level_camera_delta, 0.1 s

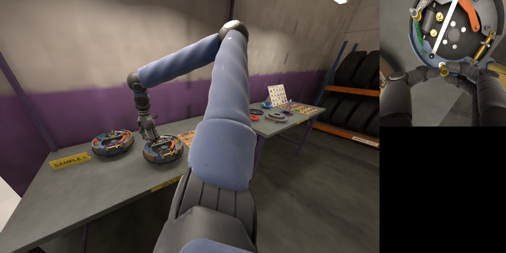R -243 430 638, 0 100 1, 79 0 -62, 8, tips 0 -16 158, 15 14 160, -15 14 160. Base. Head -76 27. Camera 577, 0 46 89, 100 0 0

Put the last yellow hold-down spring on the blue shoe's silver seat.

R488509489499500501492t500502499i500497499m500498499 B500500500
